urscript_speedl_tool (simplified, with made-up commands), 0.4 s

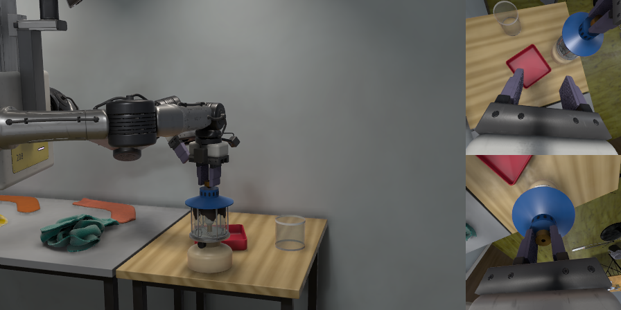R -65 323 1424, 0 100 0, 85 0 -52, 25. L -117 287 1610, 49 77 -41, -64 0 -77, 65. Base. Camera 562, 0 18 98, 100 1 0

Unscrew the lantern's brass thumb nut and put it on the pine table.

right: speedl(in_tool([-0.001, 0.002, 0.005, 0.00, 0.00, 0.50]), a=5)
right: rq_move(146)
left: speedl(in_tool([0.000, 0.000, 0.000, 0.00, 0.00, 0.00]), a=5)
left: rq_move(79)
set_base([0.000, 0.000, 0.000])
